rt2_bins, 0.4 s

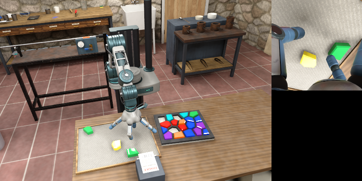R 555 -90 892, 0 1 -100, 93 -37 0, 70, tips 0 -44 157, 124 0 138, 0 44 157, -124 0 138. Base. Camera 1409 -202 1729, -82 14 -55, 20 98 -5

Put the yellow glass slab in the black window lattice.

0 135 77 120 127 128 211 144 128 128 128 128 128 128 128 128 128 128 128 128 128 128 128
